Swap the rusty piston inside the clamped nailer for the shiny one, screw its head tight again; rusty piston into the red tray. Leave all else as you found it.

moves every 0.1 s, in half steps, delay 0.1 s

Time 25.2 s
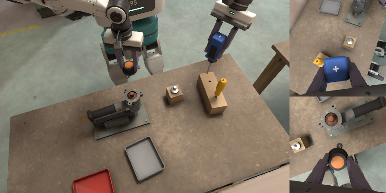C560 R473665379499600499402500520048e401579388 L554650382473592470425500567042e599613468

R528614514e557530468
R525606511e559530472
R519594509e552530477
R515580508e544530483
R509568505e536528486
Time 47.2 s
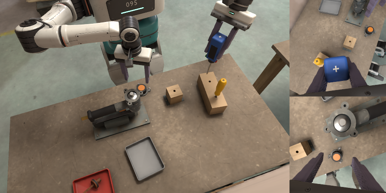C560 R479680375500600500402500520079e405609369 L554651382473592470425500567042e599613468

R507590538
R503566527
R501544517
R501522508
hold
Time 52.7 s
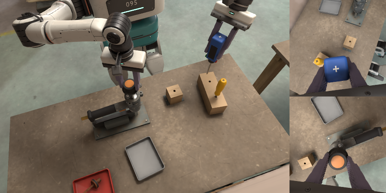C560 R475657351500600501402499520048e405604371 L554651382473592470425500567042e599613468

R498538499
R500530500
R500516500
hold
hold
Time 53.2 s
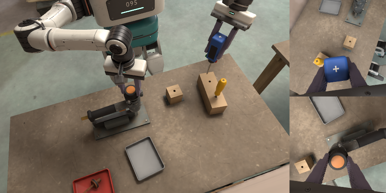C560 R475665350500600501402500520048e404608369 L554651382473592470425500567042e599613468

R502500501
hold
R502502501
R500504500
R499506502
R499506502
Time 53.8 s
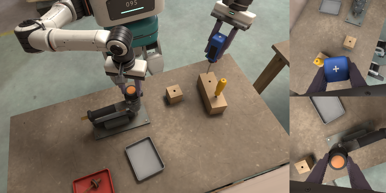C560 R476665350500600500402500520048e404609369 L554651382473592470425500567042e599613468

hold
R500500500
hold
hold
R500502500
R499504502
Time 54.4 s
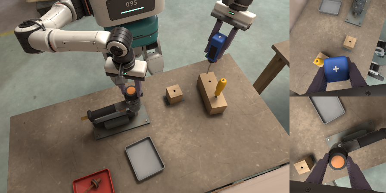C560 R476666350500600501402500520048e404609369 L554651382473592470425500567042e599613468

R499504502
R500506500500500500524
hold
hold
hold
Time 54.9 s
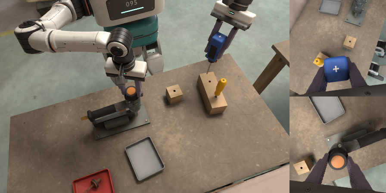C560 R476667350500600500402500520061e403610369 L554650382473592470425500567042e599612468

hold
R499500502
hold
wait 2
R500472500 L465486491
R500444500503502500503 L429474480
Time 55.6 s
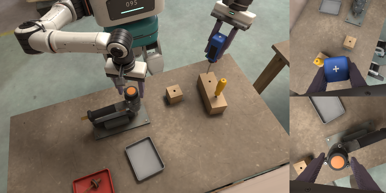C560 R475667350500600501402500520072e403610369 L553650382473592470425500566042e599613468

R500432503511506496500 L399466472e468454440
R502438510521512494510 L382460468e455444431
R507448514536520489500 L374456464e444442424
R510456516549526484506 L374454464e436444425
R511462518555528479500 L374456464e427448428
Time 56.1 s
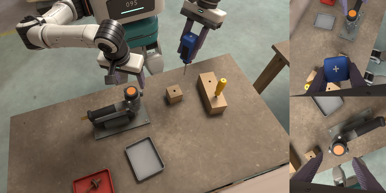C560 R476652352506598517404500529082e406606370 L527641374474592470425500567042e589600451

R513460519558530474500 L376458465e418452433
R514456518558530471500 L382460468e416458442
R515456513553530470500 L393462470e418466451
R515458510546528469500 L419470477e434476466
R512462508541524469500 L447480485e455486479
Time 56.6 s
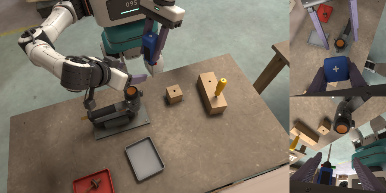C560 R480640357538572558416500555088e403616367 L494631365474592471425500567042e566587433

R510470506531518477500 L474490493
R507480504519512485500
R504490501509506492500
R502498501503502497500
R500500500
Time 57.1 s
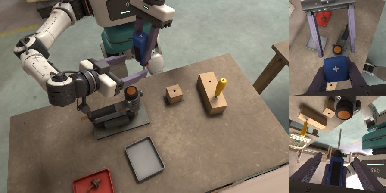C560 R482633358559547566426500567088e395624367 L486628362473592470425500567042e560586430

hold
R503502503
R521514516
R539526532e497508500
R542530537e497506500
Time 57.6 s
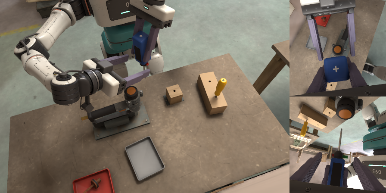C560 R485635360559547565426500567088e394625367 L486628362473592470425500567042e560586430

R536526535
R528518519
R523508501
R519502490
R515500486
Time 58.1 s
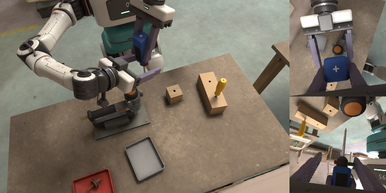C560 R494640365559547566426500567088e396626366 L487628362473592470425500567042e560586430

R509500489
R501498498
R486496504
R470490500
R456476483
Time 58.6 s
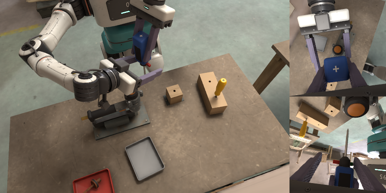C560 R493640364559547565426500567088e398626366 L487628362473592470425500567042e560586430

R451466465
R456470462
R467478471
R482488487
hold
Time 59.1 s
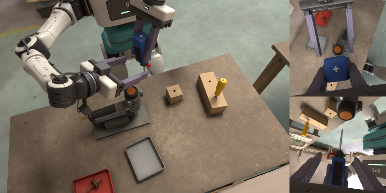C560 R482633356559547565426500567088e396623367 L487628362473592470425500567042e560586430

R500500500
hold
R497502503
R482508514500512500500
R462516528500524500500
R443522540500534500500 L499496502
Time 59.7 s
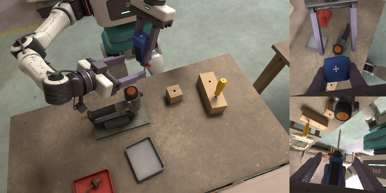C560 R480634358563547562430500572088e391624368 L487629362473592470425500567042e560586430

R436528548501538498500e353518576
R431530554501542498500 L503482487500492500500
R423532557500548500500 L508460467500476500500
R421534556500546500500 L510464458498468499500
R428530551502540501500 L511490457498468499500
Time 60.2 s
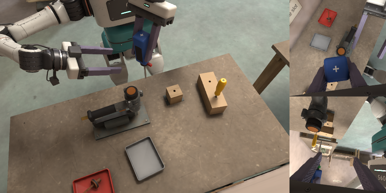C560 R461642372582547532464501593088e352630391 L488623358477592467418500558042e557584429

R446524540502532501500 L511506467500476500500e483492495
R462518528502522501500 L506504484499488502500e494494500
R477510517502512501500 Le500496503
L500498500
hold
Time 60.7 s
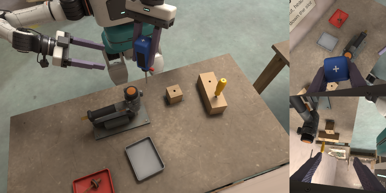C560 R450647380587547512487500599088e336634420 L489624352482591464411500545042e552582428

R500500500
hold
hold
L478502494
L460508488
L464522490
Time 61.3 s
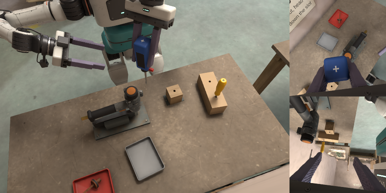C560 R450647380587547513486500599088e336633420 L488624352481591464411500545042e551582428

L483534495
L497536500
L500530500e507504498
L498526499e503502500
L498522499
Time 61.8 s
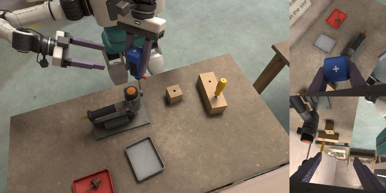C560 R450647380587547513486500599088e336633420 L483632350481591464411500545042e549585425

L497520497
L498520496
hold
hold
hold
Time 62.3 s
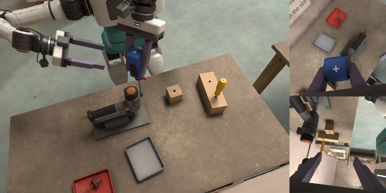C560 R450647380587547512486500599088e336634420 L483633350482591464411500545042e549585425

hold
hold
hold
hold
L498520496
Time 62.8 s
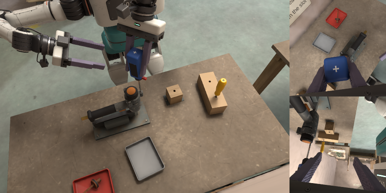C560 R450647380587547512486500599088e336634420 L483633350482591464411500545042e549585425

hold
hold
hold
hold
hold
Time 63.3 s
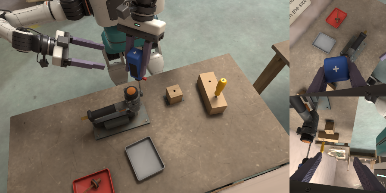C560 R450647380587547512486500599088e336634420 L483634350482591464411500545042e549585425

hold
L498520496
hold
hold
hold
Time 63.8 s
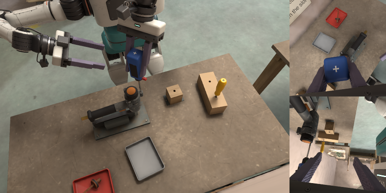C560 R450647380587547513486500599088e336634420 L483634350482591464411500545042e549585425

hold
hold
hold
hold
hold
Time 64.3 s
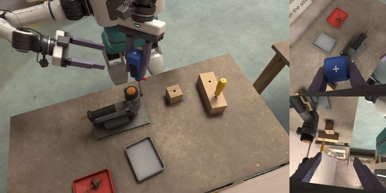C560 R450647380587547513486500599088e336634420 L483634350482591464410500543042e549585425

hold
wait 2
L498508499500500500500
L500498500500498500500
L500484500
L500470500
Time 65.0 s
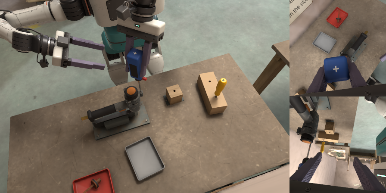C560 R450647380587547513486500599088e336634420 L483634350483592464410500543042e549585425

L501464493500502500500
L500472482500506500500
L497484458
L491492444
L467498455e442510478
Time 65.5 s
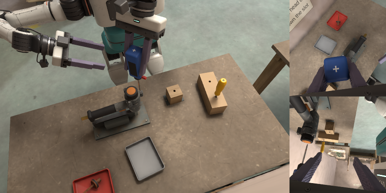C560 R450647380587547513486500599088e336634419 L483627345481592464411500546042e544585422

L448500478e441502485
L451506492e458502493
L470516498
L487524499
L497528500
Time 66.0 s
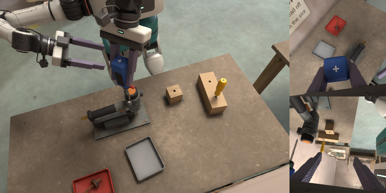C560 R450647380587547513486500599088e336633420 L473629338482592464411500545042e532587418

L498526499
L498522499
L497518497
hold
hold
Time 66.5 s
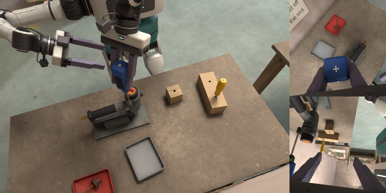C560 R450646380587547512486500599088e336633420 L472633338482591464411500545042e533589417

L498518499
hold
hold
hold
hold
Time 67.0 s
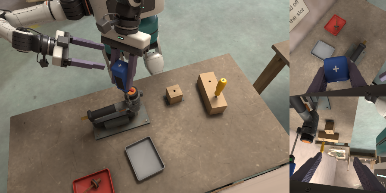C560 R450647380587547512486500599088e336633420 L472633338481591464411500545042e533589417

hold
hold
hold
hold
hold
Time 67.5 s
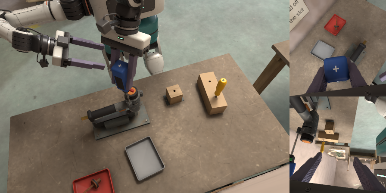C560 R450647380587547513486500599088e336633420 L472634338481591464411500545042e533589417

hold
L497516497
hold
hold
L498516499
